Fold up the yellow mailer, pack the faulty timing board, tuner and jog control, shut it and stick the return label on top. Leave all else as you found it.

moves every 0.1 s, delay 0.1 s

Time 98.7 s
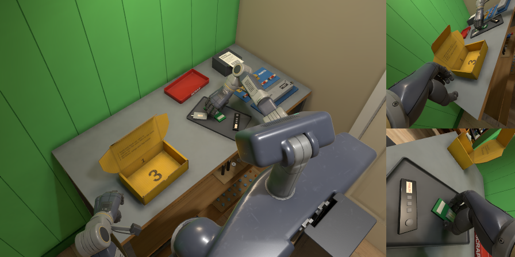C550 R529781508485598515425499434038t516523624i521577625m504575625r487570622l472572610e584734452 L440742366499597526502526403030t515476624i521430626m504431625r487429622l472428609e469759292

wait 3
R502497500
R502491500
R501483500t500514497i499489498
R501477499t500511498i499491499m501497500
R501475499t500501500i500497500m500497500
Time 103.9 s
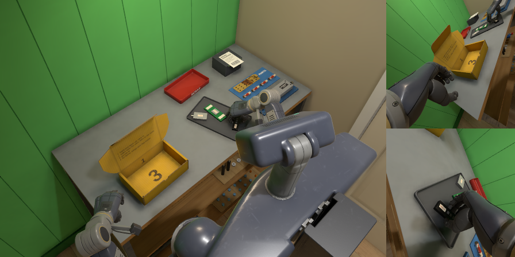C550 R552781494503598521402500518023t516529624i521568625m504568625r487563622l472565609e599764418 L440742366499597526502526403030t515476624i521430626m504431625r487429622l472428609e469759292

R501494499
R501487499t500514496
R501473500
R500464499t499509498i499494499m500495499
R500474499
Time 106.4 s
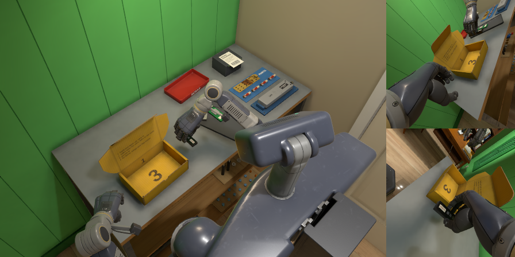C550 R491757449486598515429500430023t516528624i521567625m504566625r487562622l472564609e573748442 L440742366499597526502526403030t515476624i521430626m504431625r487429622l472428609e469759292

R463500463t500511497
R463500463t500513496i500493498m500495498
R462500463t500511497i500494498m500496498
R462501463t500512497i499493498m501495498
R463501463t500514496i499492498
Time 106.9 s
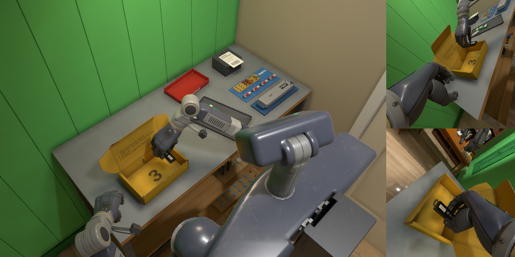C550 R469758430486598515429500430023t516528624i521567625m503566625r487562622l472564609e557745439 L440742366499597526502526403030t515476624i521430626m504431625r487429622l472428609e469759292

R464503464t500515496
R467508467e473491490
R477521477
R489534488
R498539496
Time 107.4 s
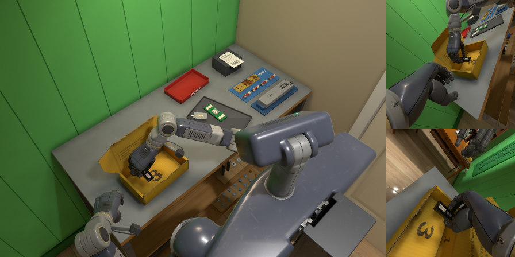C550 R452765414486598515429500430023t516529624i521567625m504567625r487562622l472564609e546744433 L440742366499597526502526403030t515476624i521430626m504431625r487429622l472428609e469759292

R502536500t500512496i500493498
R502528501t500510497i500494498
R501520501t500507498i500496499m500497499
R501509500500499500500t500503500i500499500m500499500r500499500
Rt500499500i500501500m500501500r500501500l500501500
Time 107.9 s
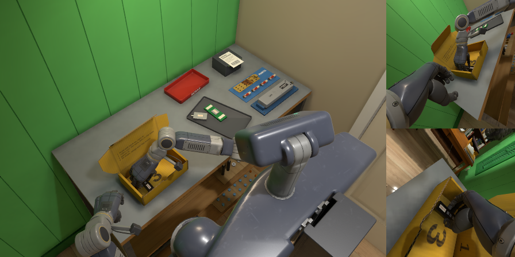C550 R451781413485598515429500430024t516528624i521567625m504566625r487561622l472564609e549749430 L440742366499597526502526403030t515476624i521430626m504431625r487429622l472428609e469759292

Rt500499500i500502500m500502500r500503500l500503500
Rt500498500i500503500m500504500r500504500l500504500
Rt500497500i500504500m500504500r500505500l500504500
Ri500502500r500503500
Rm500502500
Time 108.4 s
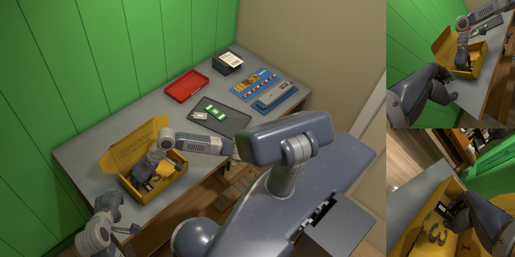C550 R451781413485598515429500429032t516525624i521572625m504571625r487566622l472569609e549749430 L440742366499597526502526403030t515476624i521430626m504431625r487429622l472428609e469759292

hold
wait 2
R502499501t500498500r500506500l500505500
hold
Rr500504500
hold
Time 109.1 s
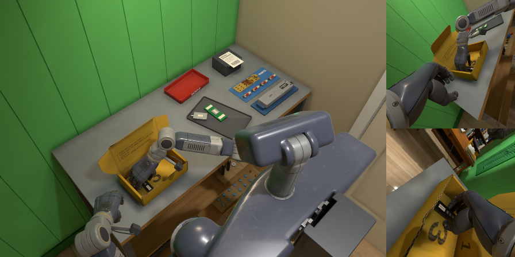C550 R452780414485598515429500429035t515522624i521572625m504572625r487572622l472574609e550749430 L440742366499597526502526403030t515476624i521430626m504431625r487429622l472428609e469759292

hold
R502480500
R502461500
R503454502
R507458505t500498500i500502500m500501500r500502500l500502500e494483513
R519469516e507490515
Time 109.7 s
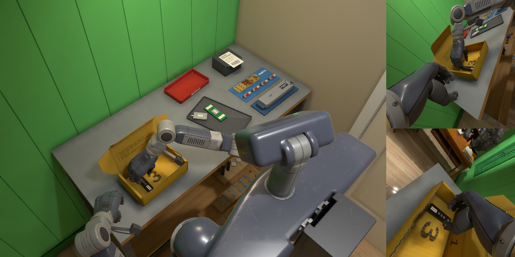C550 R452765414485598515429500429035t515522624i521572625m504572625r487572622l472574609e547743434 L440742366499597526502526403030t515476624i521430626m504431625r487429622l472428609e469759292

R531482527t500497500i500503500m500502500r500503500l500503500
R538491534m500502500
R540496536t500497500i500502500m500503500r500502500l500503500
R540498536
R540498535t500497500i500503500m500503500r500503500l500502500
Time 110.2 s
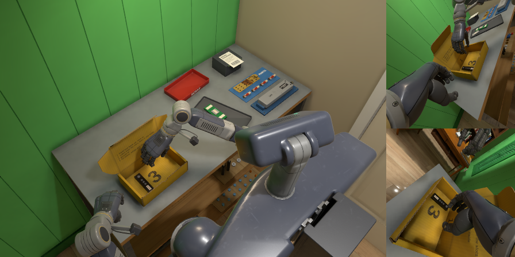C550 R468758428485598515429500429041t515519624i521575625m504575625r487576622l472578609e558745439 L440742366499597526502526403030t515476624i521430626m504431625r487429622l472428609e469759292

R540497536i500502500
R540498536500501499500t500497500i500503500m500502500r500503500l500502500e528502507
R539498537500505499500t500498500l500502500
R537499537500509500500i500502500m500502500l500502500
R530500535500516500500
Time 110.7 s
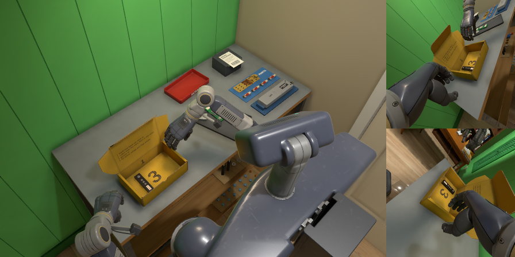C550 R491757450486598515426500433049t515515624i521579625m504579626r487579622l472581609e576749441 L440742366499597526502526403030t515476624i521430626m504431625r487429622l472428609e469759292

R522501531500522499500t500499500r500501500l500501500
R515502526500524499500
R511502522501524500500
R508502520501525500500
R507502519500525500500
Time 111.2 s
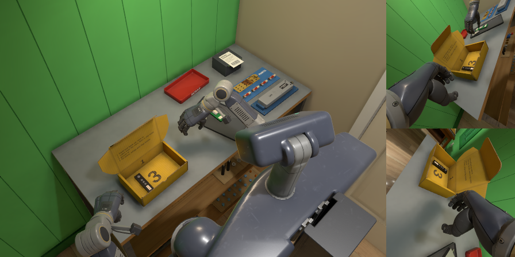C550 R501758465493598520405500468051t515514624i521580625m504580626r487580622l472582609e583753437 L440742366499597526502526403030t515476624i521430626m504431625r487429622l472428609e469759292

R506502517500524500500
R504502516501524500500
R503503516501525500500e501502497
R503503515500525500500
R503502515500524500500
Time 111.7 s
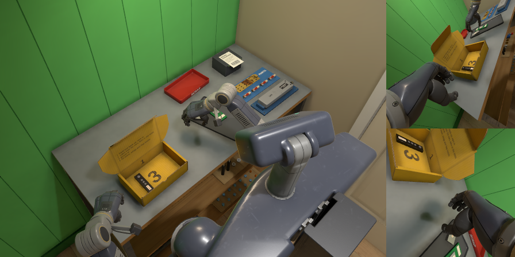C550 R504760475503598521401500515051t515514624i521580625m504580626r487580622l472582609e583755435 L440742366499597526502526403030t515476624i521430626m504431625r487429622l472428609e469759292

R502502515501524500500
R502503515501524500500
R503503515500525500500
R503502515500525500500
R502502515500524500500
